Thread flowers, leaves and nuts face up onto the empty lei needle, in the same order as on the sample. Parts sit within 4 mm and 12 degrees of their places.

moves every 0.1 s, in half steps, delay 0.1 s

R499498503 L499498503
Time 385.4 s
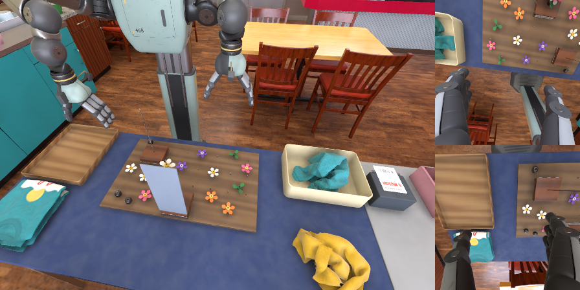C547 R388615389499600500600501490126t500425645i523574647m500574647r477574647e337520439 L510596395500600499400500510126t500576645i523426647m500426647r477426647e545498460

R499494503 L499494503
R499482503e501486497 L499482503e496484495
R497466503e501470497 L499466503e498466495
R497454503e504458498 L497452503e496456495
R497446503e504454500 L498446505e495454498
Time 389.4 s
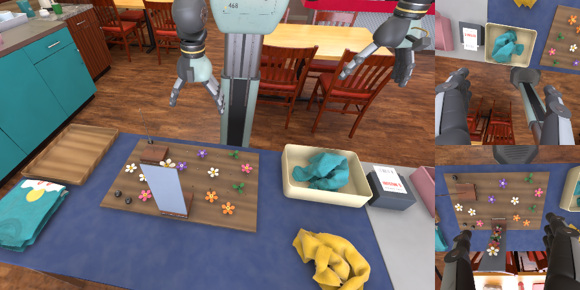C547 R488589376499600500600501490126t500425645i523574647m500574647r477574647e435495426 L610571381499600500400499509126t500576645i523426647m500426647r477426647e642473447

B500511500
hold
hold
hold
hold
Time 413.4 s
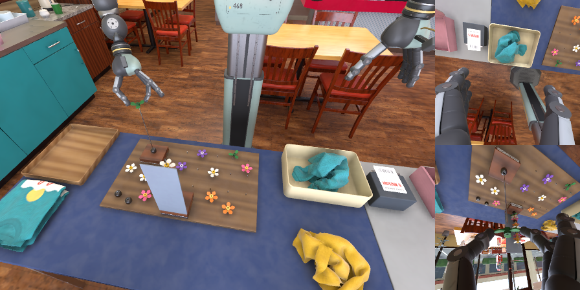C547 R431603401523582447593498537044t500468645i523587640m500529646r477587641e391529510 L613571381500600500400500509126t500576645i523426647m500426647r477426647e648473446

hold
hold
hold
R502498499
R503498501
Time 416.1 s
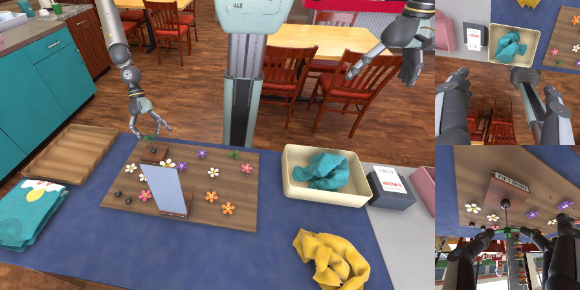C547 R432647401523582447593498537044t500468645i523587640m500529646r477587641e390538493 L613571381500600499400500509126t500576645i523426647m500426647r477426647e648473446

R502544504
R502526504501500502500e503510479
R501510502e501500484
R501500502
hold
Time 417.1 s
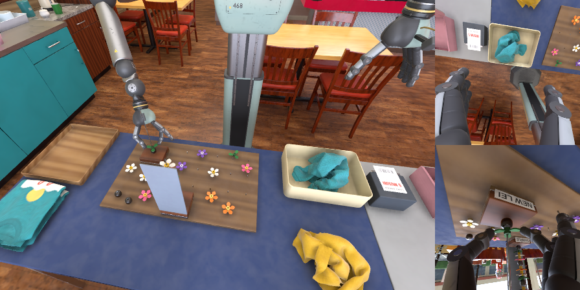C547 R432659401522582447593498537045t500468645i523587640m500530647r477587641e391543486 L613571381500600500400500509126t500576645i523426647m500426647r477426647e648473446

Rt500499500m500501500
R501496502t500499500m500501500
R499484507t500496500m500503500
R493472514t500495500i500505497m500505500r500505497
R478470530500502500500i500510493r500510493
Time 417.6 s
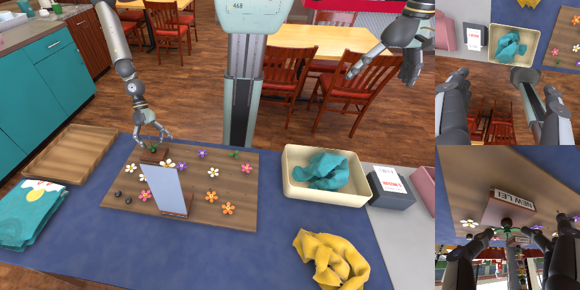C547 R431658402522582447593498537048t500466645i523587640m500532647r477587641e391542487 L613571381500600500400500509126t500576645i523426647m500426647r477426647e648473446

R459474541502506499500i500511492r500511492
R431478532505514502500t500499500i500509493r500510492
R410482510508520503500i500507494r500507494
R397484492510526502500
R402486474509526500500
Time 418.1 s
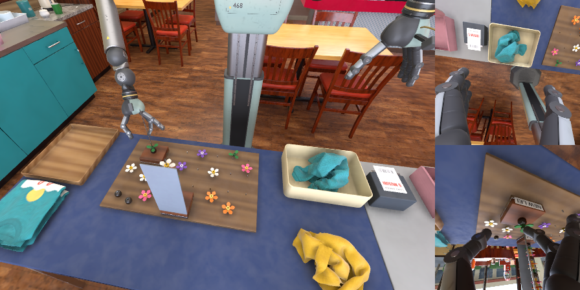C547 R416651408516584449596498527056t500462645i523600632m500536647r477600631e390536498 L613570381500600499400500509126t500576645i523426647m500426647r477426647e648473446

R423490447509526500500
R450496420509524500500i500501499r500501499
R489510404509524500500
R520528405512526501500e520536385
R546544428512528501500
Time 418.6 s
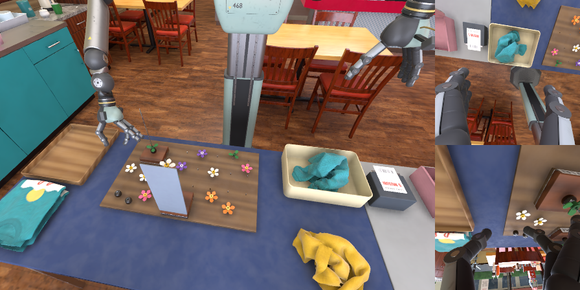C547 R399651391505588454600496504056t500462645i523602629m500536647r477602629e391540485 L613570381500600499400500509126t500576645i523426647m500426647r477426647e648473446

R560550448511530499500
R555546477508524498500
R539528489504516500500
R520514500
R507502501502502499500
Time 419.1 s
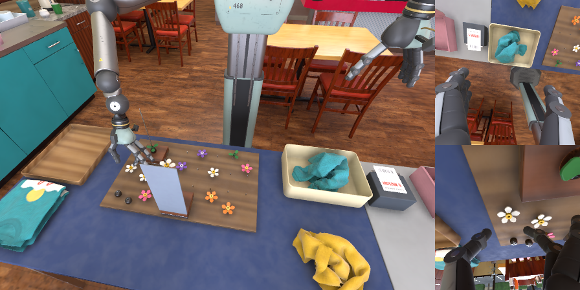C547 R411663379496592462598496480056t500462645i523602629m500536647r477602629e398549465 L613571381500600500400500509126t500576645i523426647m500426647r477426647e648473446

hold
hold
hold
R501498502
hold
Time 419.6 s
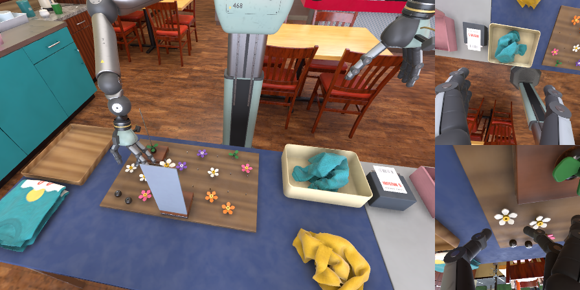C547 R412663379496593463598496480056t500462645i523603629m500536647r477602629e398549464 L613571381500600500400500509126t500576645i523426647m500426647r477426647e648473446

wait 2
R500512500t500502500m500498500
R500524496t500505500m500495500
R501528497
R500524500t500505500m500495500
R500520500t500502500m500498500
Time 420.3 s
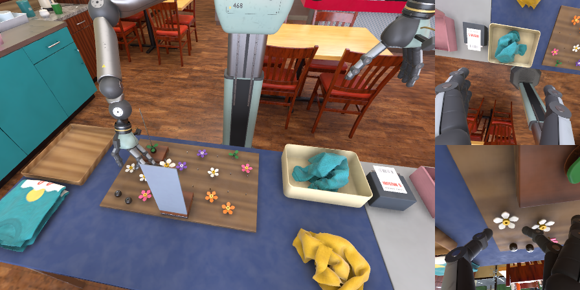C547 R411668378496593463598496480050t500465645i523603629m500533647r477602629e400552462 L613571381500600500400500509126t500576645i523426647m500426647r477426647e648473446

R500516500t500505499i500496503m500493499r500497503
Rt500502500i500501500m500498500r500501500
R501500502t500504499i500499501m500495499r500499501
R501498502t500501500i500502499m500501500r500501499
hold
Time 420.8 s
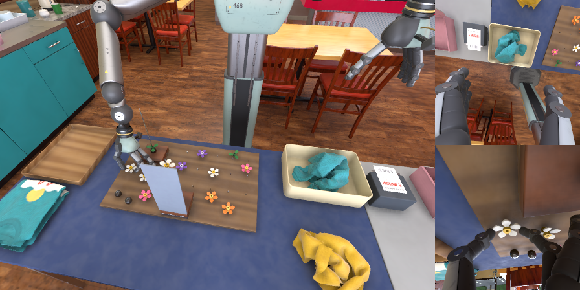C547 R411672378496593463598496480041t500469645i523602629m500528646r477602629e401554461 L613571381500600500400500509126t500576645i523426647m500426647r477426647e648473446

Rt500501501m500499501
Rt500504500m500496500
hold
Rt500505500m500495500
Rt500505500m500495500
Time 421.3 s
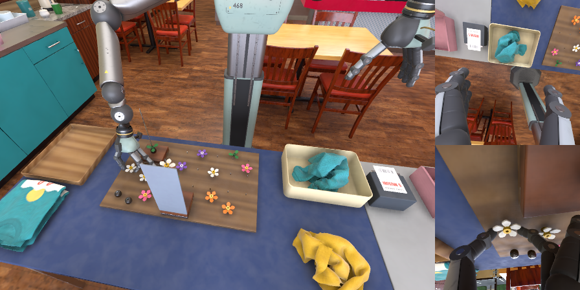C547 R411672378496593463598496480035t500472645i523603629m500525646r477600631e401554461 L613571381500600500400500509126t500576645i523426647m500426647r477426647e648473446

hold
Rt500499500m500499500
Rt500503499i500499501m500495498r500501499
Rt500504499i500496503m500493498r500498501
Rt500505499i500494505r500496503
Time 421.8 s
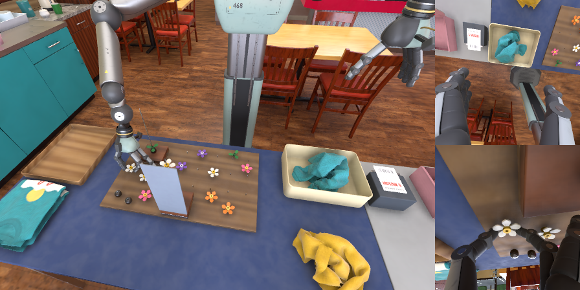C547 R411672378496593463598496480030t500475645i523602629m500522646r477600632e401554461 L613571381500600500400500509126t500576645i523426647m500426647r477426647e648473446

Ri500494505r500496503
Ri500494505
Ri500494505r500501499
R501494502t500504499r500502499
R501478502i500499501
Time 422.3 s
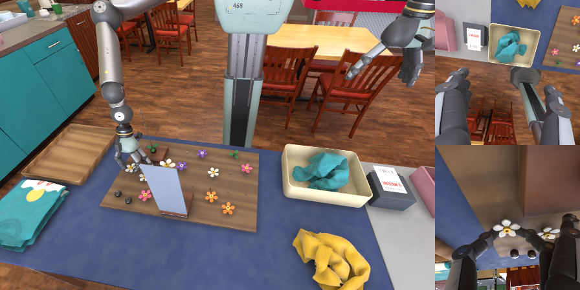C547 R411672378496593463598496480028t500476645i523594637m500521646r477591638e401554461 L613571381500600500400500509126t500576645i523426647m500426647r477426647e648473446

R503458501
R503436503500494500500
R504422505500490500500
R507404501500486500500e480454524
R510396502500482500500e482450524
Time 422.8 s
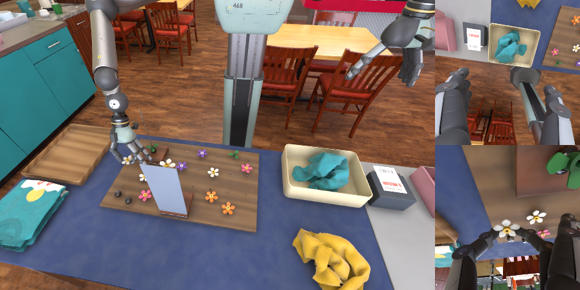C547 R412656378498593462599496485027t500476645i523593637m500521646r477594637e397548465 L613571381500600500400500509126t500576645i523426647m500426647r477426647e648473446

R510392502500482500500
R508392503500484500500
R510392502500484500500
R511394504502482499500
R513396509502480499500
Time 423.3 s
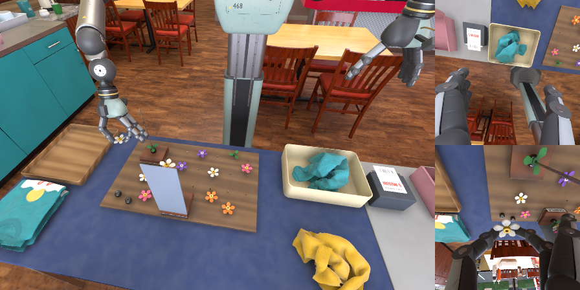C547 R414627378504592462600496501027t500476645i523593637m500521646r477594637e393536474 L613571381500600500400500509126t500576645i523426647m500426647r477426647e648473446

R520398519500480500500
R534412540500476500500
R546428558502472499500
R552452571502474499500
R556472574500476500500
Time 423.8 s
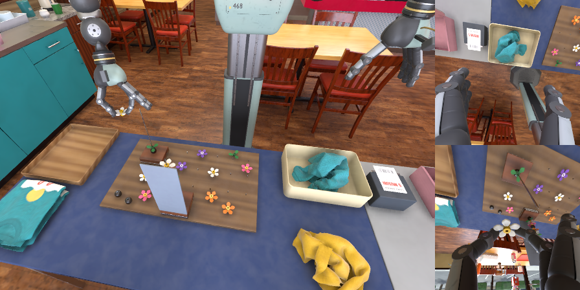C547 R423603389512593464597496524027t500476645i523593637m500520646r477594637e391530483 L613571381500600500400500509126t500576645i523426647m500426647r477426647e648473446

R548486557500480500500
R537494529502486499500
R528502503501492497500m500496499
R518506485i500501499
R508504488i500502498r500501499
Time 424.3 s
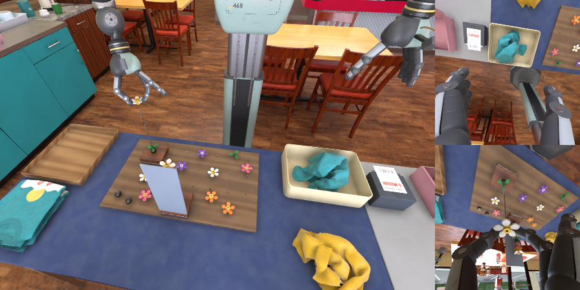C547 R433601398517593466593496537027t500476645i523593637m500521646r477594637e390530490 L613571381500600500400500509126t500576645i523426647m500426647r477426647e648473446

hold
hold
Rr500499501
hold
hold
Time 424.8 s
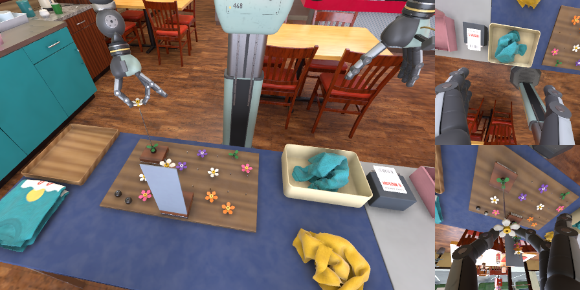C547 R433602397517593466593496537027t500476645i523591639m500521646r477595636e390530488 L613570381500600499400500509126t500576645i523426647m500426647r477426647e648473446

Ri500505496r500501499
hold
hold
hold
hold
hold
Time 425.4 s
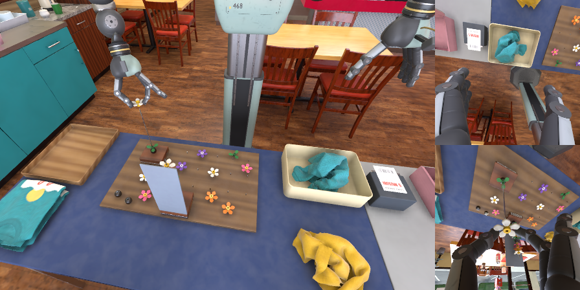C547 R433602396518593466593496537027t500476645i523591639m500521646r477592638e390530488 L613571381500600500400500509126t500576645i523426647m500426647r477426647e648473446

R501498502
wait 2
R499506503
R497514503
R497516503
R499514503
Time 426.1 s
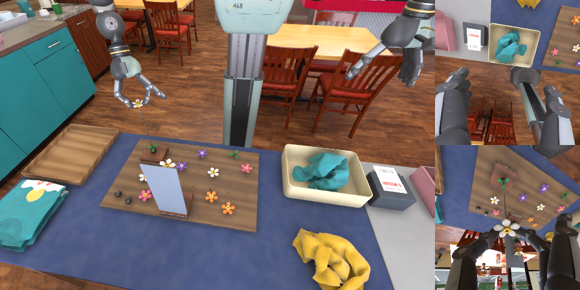C547 R433603397517593466593496537027t500476645i523591639m500521646r477592638e390530488 L613571381500600500400500509126t500576645i523426647m500426647r477426647e648473446

R501514502
R501516502
R502524504498502501500
R502534504495502498500
R500540504489504496500
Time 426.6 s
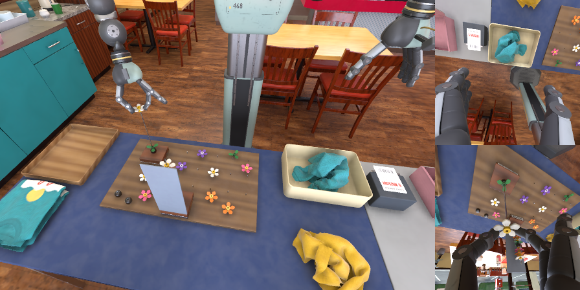C547 R433609397517592466593496536027t500476645i523591639m500521646r477592638e390531488 L613571381500600500400500509126t500576645i523426647m500426647r477426647e648473446

R498542505485504496500
R499542507485504496500
R501540506485504496500
R500546504488504497500
R500552504492504497500
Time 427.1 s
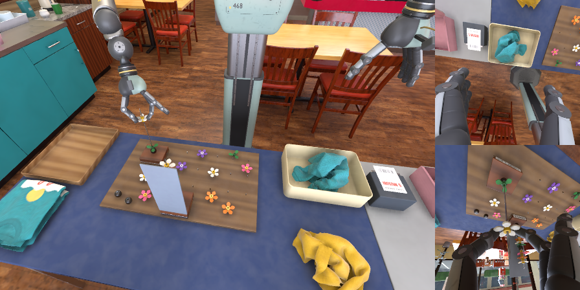C547 R433621397519587455594496533027t500476645i523591639m500521646r477592638e390533495 L613570381500600499400500509126t500576645i523426647m500426647r477426647e648473446

R500564504495506498500t500504499m500495499
R500578504497508499500i500504497r500503498
R500584504500508500500m500494499r500502498
R500584504500508500500i500503498e504522456
R500576504500506500500r500501499
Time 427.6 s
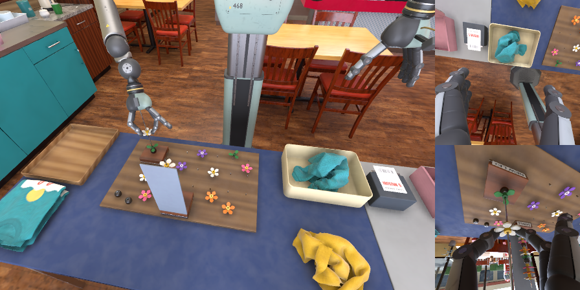C547 R433640397518585450596496528027t500477645i523591638m500521647r477593637e390537491 L613571381500600500400500509126t500576645i523426647m500426647r477426647e648473446

R500560504498504501500r500497502
R501542506m500493498r500495503
R500526504
R500512504
R500504504t500504499r500497502
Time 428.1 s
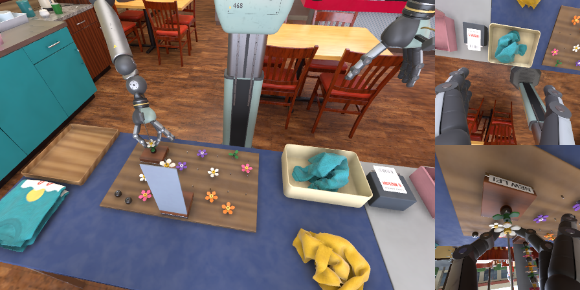C547 R433654397516584449597496524026t500477645i523594637m500521647r477589639e391542484 L613571381500600500400500509126t500576645i523426647m500426647r477426647e648473446

hold
hold
R500500504t500503499m500494498
Rt500501500m500498500r500501499
Rt500499500m500499500
R502500504m500501500
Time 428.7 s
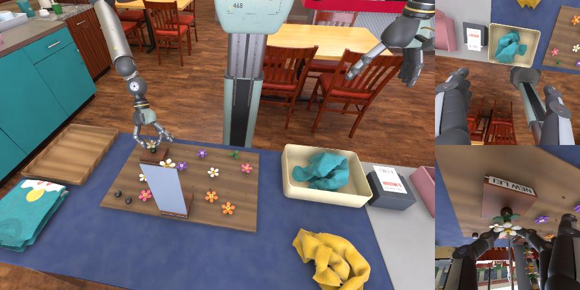C547 R433655397516584449597496524029t500476645i523594637m500523647r477587641e391542483 L613571381500600500400500509126t500576645i523426647m500426647r477426647e648473446

R502500504t500499500
R500496504t500499500
R500486509t500497500m500503500
R499474516t500493500i500503498m500507499r500505497
R490470535t500493500i500506495r500509494
